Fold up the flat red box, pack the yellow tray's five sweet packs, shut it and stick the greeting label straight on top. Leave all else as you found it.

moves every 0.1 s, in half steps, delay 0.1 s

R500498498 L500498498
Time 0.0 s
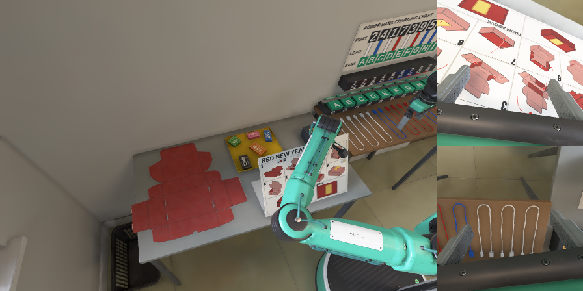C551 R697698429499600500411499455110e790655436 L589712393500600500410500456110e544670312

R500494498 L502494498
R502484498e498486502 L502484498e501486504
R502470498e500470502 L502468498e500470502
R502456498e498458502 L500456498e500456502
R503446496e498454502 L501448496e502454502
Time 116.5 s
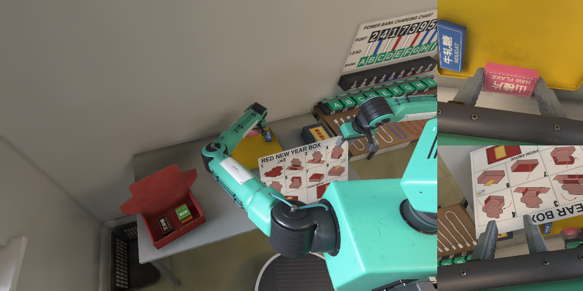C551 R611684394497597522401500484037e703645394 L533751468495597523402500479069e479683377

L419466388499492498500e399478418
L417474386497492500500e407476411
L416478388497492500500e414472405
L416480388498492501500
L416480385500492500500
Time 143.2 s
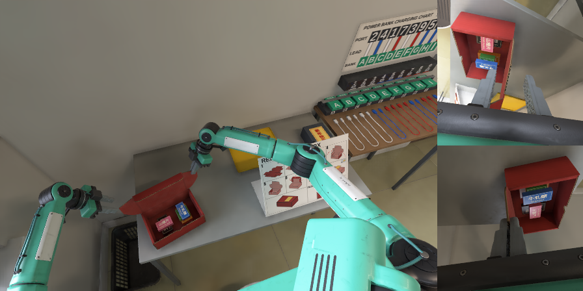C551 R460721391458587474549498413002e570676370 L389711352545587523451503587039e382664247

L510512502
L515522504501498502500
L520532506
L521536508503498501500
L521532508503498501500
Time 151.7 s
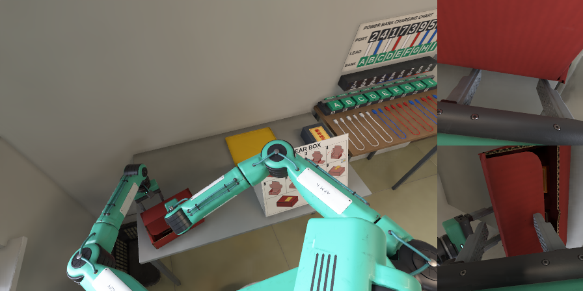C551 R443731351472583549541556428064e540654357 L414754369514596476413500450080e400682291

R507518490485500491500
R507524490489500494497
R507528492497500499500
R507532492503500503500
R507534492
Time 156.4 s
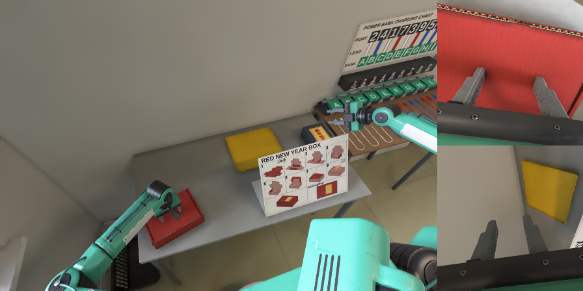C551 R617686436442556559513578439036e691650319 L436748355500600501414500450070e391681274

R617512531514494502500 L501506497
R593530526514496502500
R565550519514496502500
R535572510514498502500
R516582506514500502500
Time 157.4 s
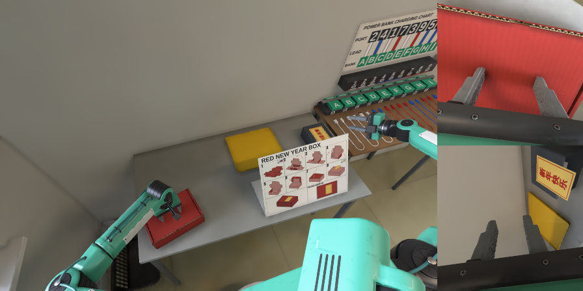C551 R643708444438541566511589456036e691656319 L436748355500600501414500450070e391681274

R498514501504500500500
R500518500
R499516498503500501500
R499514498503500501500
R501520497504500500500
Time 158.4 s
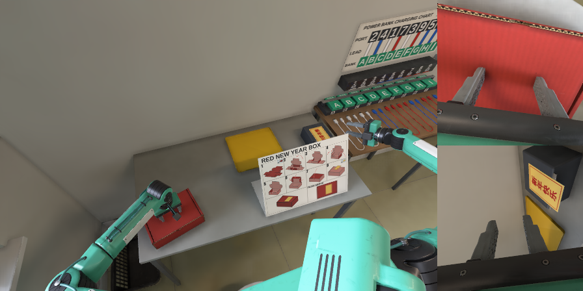C551 R644717444437536568510591461036e690667319 L436748355500600501414500450070e391681274

hold
R498498496
R497502497 L501502497
R492520497 L501490497
R486540498503500501500 L498476496497502499487
R479560496504500500500e485562500 L480458494
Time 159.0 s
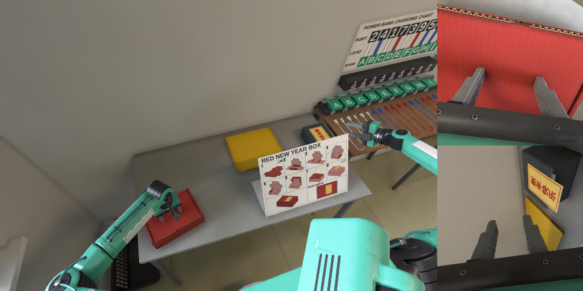C551 R643720444437536568510591461036e689671319 L437747355500600500413500450071e391680274

R476570495504500500500e478584499 L457452487500500500476
R475570494504500500500e474586496 L427460478
R478566495e472580497 L406472472500500500487
R481556497e472566501 L395478470
R483548501e472556501 L397480471
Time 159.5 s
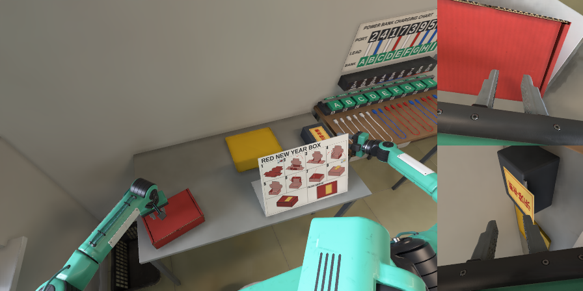C551 R637739444437534569510593464036e683691318 L420738351500600500413500450030e385673262

R483538506e472548506 L417482476
R482528513e470544511 L443486481
R481512522e469536518 L472492491
R481504526e469528523
R482498523e472522521
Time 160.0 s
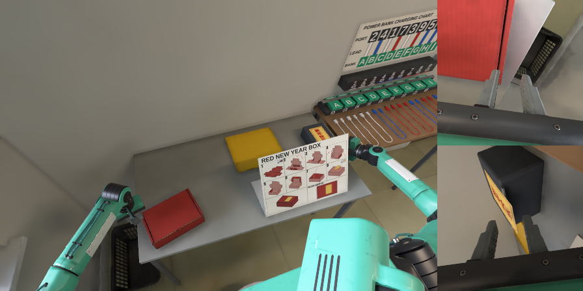C551 R633747447437534570510593463036e676701321 L404735347500600500413500450030e384670256

R486496517500500500464
R493492510
R498492501
R501494497e496508500
Re494510501
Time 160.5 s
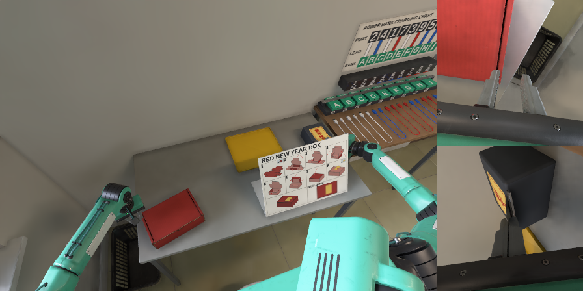C551 R630746451437534569509593463000e674703323 L404735347500600500413500450030e384670256

hold
hold
hold
hold
R499498498 L498500496
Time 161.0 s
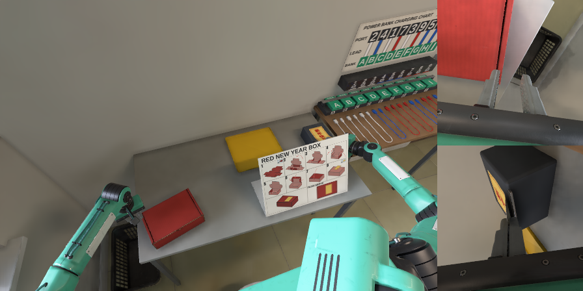C551 R630746451437534569509593463000e673703323 L404735347500600500413500450030e384670256

R498498496
L498500496
L499500498
hold
hold
R498494496503500501500
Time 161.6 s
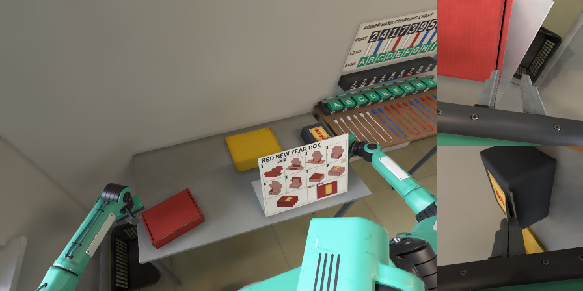C551 R630746451437534570509593463000e673703323 L404735347500600500413500450030e384670255

R500488496
R504476494504500500500e501506493
R512460492504500500500e503506488
R519450489505500502500e508504483
R528440485e513498479
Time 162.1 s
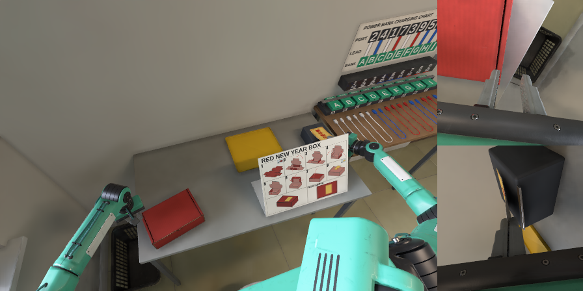C551 R632740450437531571509594466000e675704319 L404735347500600500413500450030e383670255

R533430485e520484482
R533414490e529460491
R531402495497500499500e535438500
R528392499495500498500e537424505
R518384501493500499500e533418509
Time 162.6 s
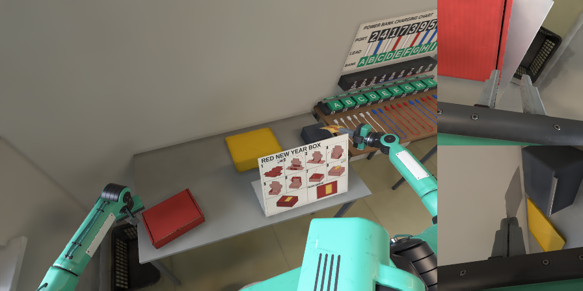C551 R640719448437532571509594466000e684692316 L404735347500600500413500450030e384670255

R505384498490498498500e527416512
R487386495489498496500e520420515
R469390494488500497500e513428518
R445406490488502497500e505446520
R419430481488502499500
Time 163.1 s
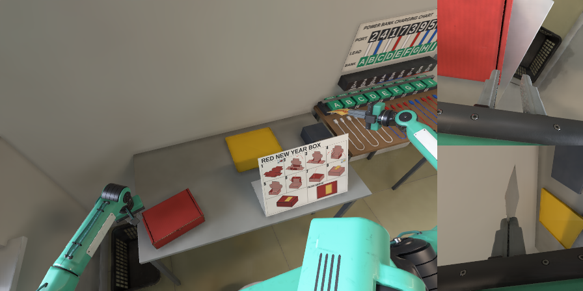C551 R637690448438540567511590457000e689671320 L404735347500600500413500450030e384670255

R395458475491502500500
R380476472493504499500
R371488470493504499500
R367488467493504499500
R367490467493504499500
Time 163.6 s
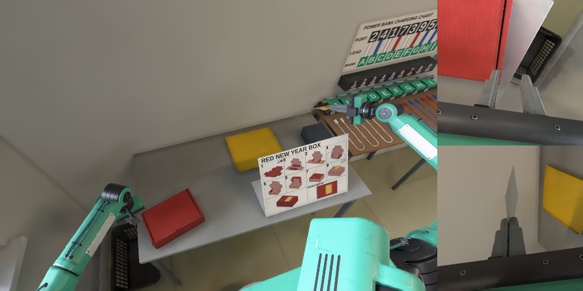C551 R607682442440547565511585449000e685673327 L404735347500600500413500450030e384670256

R370490468496504500500
R369492467496502500500
R369492467
R368494465
R367496463500496500500
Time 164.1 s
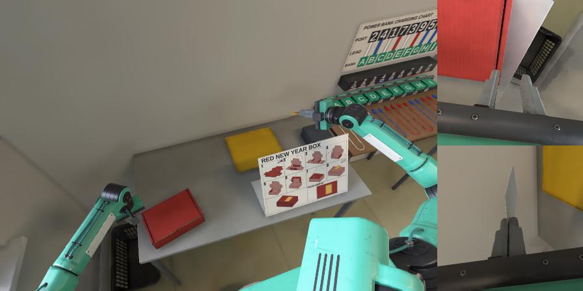C551 R572680434442550565511583446000e669684342 L404735347500600500413500450030e384670255

R369498462
R369498462501496502500
R369498462503496501500
R369498462502496499500
R371500461503494501500
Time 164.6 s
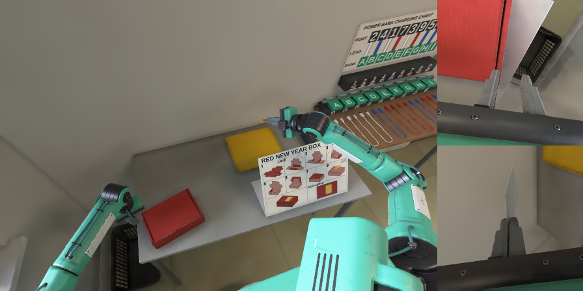C551 R537680424440549563512584447000e644693357 L404735347500600500413500450030e384670255

R374504458503494501500
R380510448505494502500
R386518437508492503500
R393526427513492505500
R397530421516490506500
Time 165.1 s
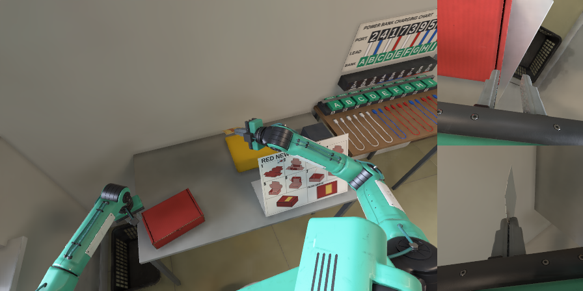C551 R504683411436545562514586451000e619701362 L403735347500600500413500450030e383670255

R400536418516490506500
R401536420513490505500
R408542421513490505500
R417552421513490505500
R426562423514490507500
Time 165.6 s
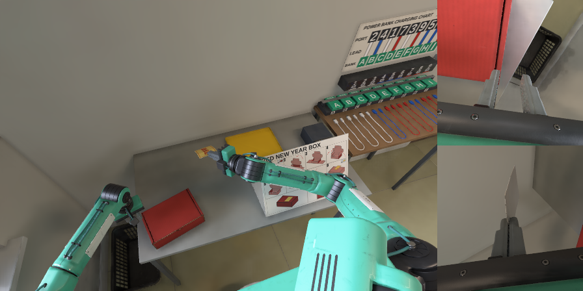C551 R477694390429534561514592465000e600714356 L403735346500600500413500450030e383670255

R436568426514490507500
R441572426511490506500
R441574426511490506500
R441574426512492508500e464548444
R441574428512492508500e465544441
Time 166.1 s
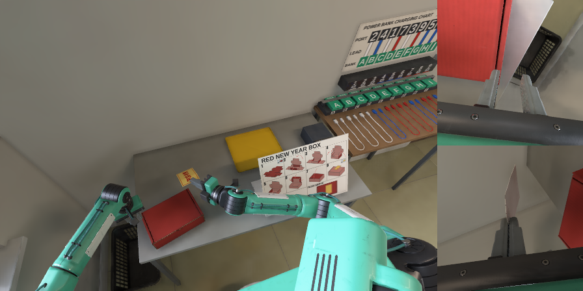C551 R459713371422523558511597477000e590728341 L404735346500600500413500450030e384670255

R446568432511492506500e465540441
R453562438508492503500e466536443
R461554447505494502500e471528450
R470546458e474520457
R480534470e480514470
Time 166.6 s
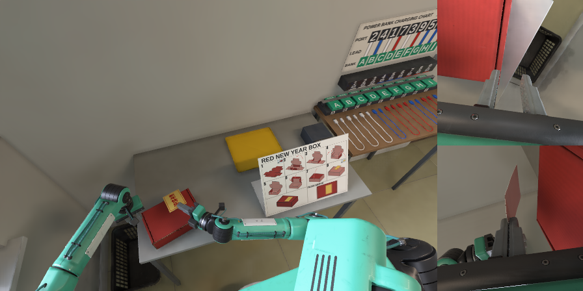C551 R445730355418516555509598485000e582737327 L403735346500600500413500450030e384670256

R488522479e485508481
R495510489e491504491
R500502496e495500498
hold
hold
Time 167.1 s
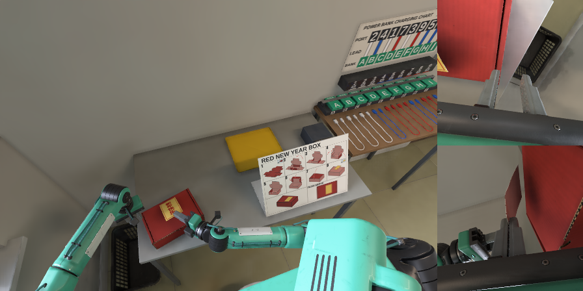C551 R443734351418516555509598485000e580739324 L404735347500600500413500450030e384670256

hold
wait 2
R504496500
hold
hold
L504498500
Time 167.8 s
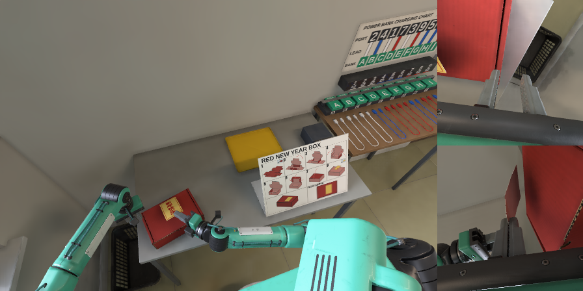C551 R443734352418516555509598485000e581739324 L404735347500600500413500450030e384670256

R504504500 L519500509
R507512501500502500500 L535504519
R512520501 L557508534
R513524499 L573510542
R511528495 L580510547e522516569
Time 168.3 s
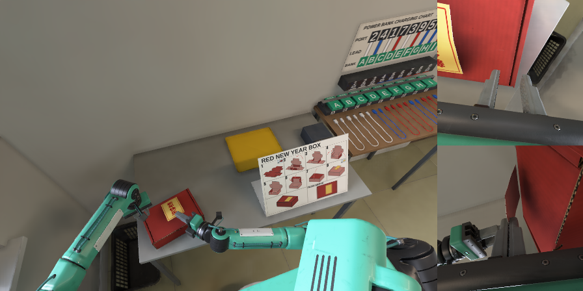C551 R444738352418516556509598485000e582740322 L414737353500600500413500450030e386673264

R509528491 L580512547
R507524490 L574516543
R506518493 L567524538
L552536529
L538544520
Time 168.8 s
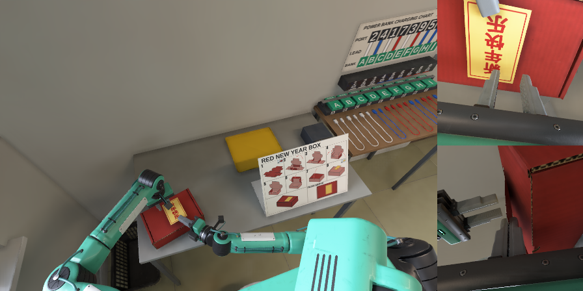C551 R446744351418516556509598485000e584742319 L432744364500600500413500450030e393679280

L521542508
L510532502
L504522498
R503498497500500500510 L504524498
R503496497500500500509
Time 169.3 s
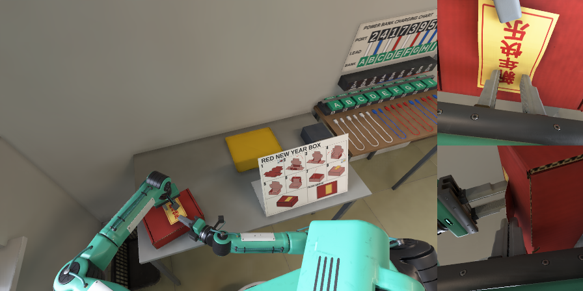C551 R446744351418516556509598485010e583742319 L434748366500600501413500450029e395682282

R501494497
R503490497
R507488490500500500504
R517486475
R528486459500500500510
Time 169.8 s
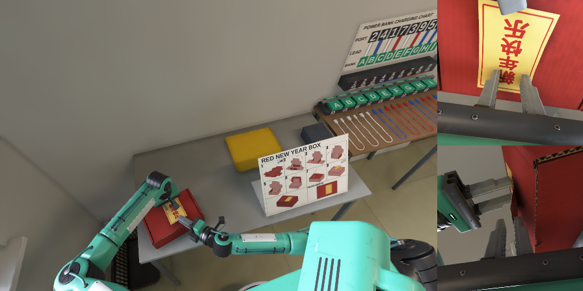C551 R447741347418516556509598485012e585742319 L434748366500600501413500450029e395682282

R538484452 L505520498
R547484459501500502515e541510488 L505514498
R566484481 L506500495
R582480503500500500512 L510486489
R592478516 L523484468
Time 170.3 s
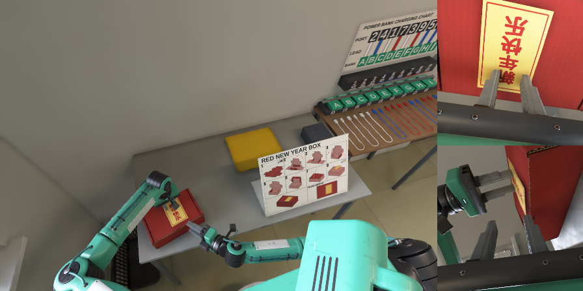C551 R462738341419516556509598485049e599744317 L435748365500600500413500450030e395682282

R591478516 L530492449e488494477
R573482511 L523514459
R550488508 L510528483
R526496508 L501524497
L499518498
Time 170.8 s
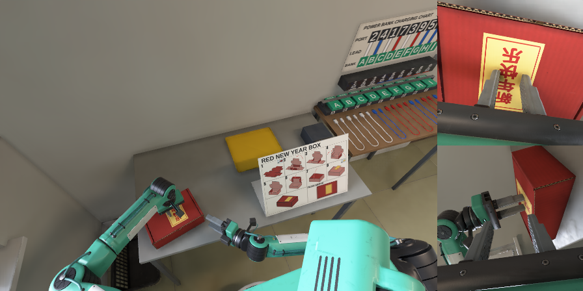C551 R479734343418516556509598485049e615742320 L439748358500600501413500450030e393682278

R499500503 L500500496
L504484489
L518484466
L531492447
L527514457
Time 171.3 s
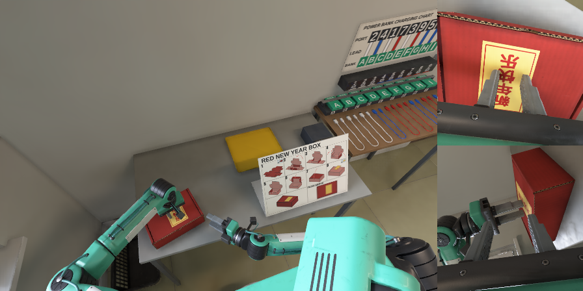C551 R478734344418516556509598485049e615742320 L442747352500600500413500450030e391681274

L512530484
L504526498
L500522500
hold
hold
hold
